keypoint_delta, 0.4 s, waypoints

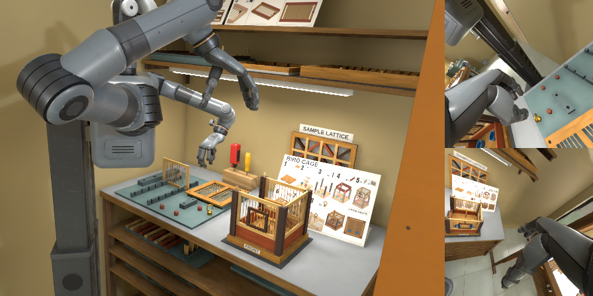R 21 147 875, 0 100 0, 98 0 21, 96, tips 17 -13 122, 29 106 123, 6 107 125, -18 107 121. L -39 515 1480, 1 100 1, 65 -1 76, 31, tips 17 -23 123, 26 -70 125, 6 -70 125, -13 -40 67. Camera 1588, 2 29 96, 100 -6 0

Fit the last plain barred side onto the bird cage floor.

R500500500500500500500500500t500500500i500500500m500500500r500500500 L413518610512494518515503516t500500500i500500500m500500500r500501500
